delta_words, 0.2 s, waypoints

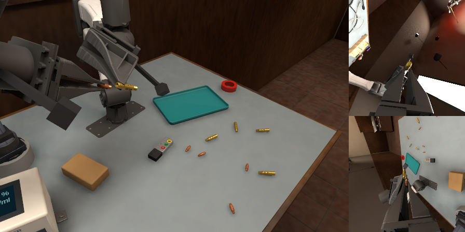R -109 213 338, 51 52 68, -24 85 -46, 6. L -80 233 380, -4 -14 -99, 52 -85 10, 9. Camera 527, 3 62 78, 100 -5 0

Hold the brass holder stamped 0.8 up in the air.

R right 4 away 2 tipaway 0 close 5 L right 0 tipaway 0 close 5
